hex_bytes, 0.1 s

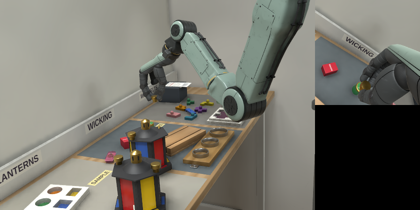R -42 394 1393, -1 100 1, -84 -1 54, 15, tips 19 36 148, 31 71 150, 8 71 149, -13 52 67. Base. Camera 562, -2 29 96, 100 8 0

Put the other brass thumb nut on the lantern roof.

8F97587FB800800777FDC800800800800800800800800800800800800800800800
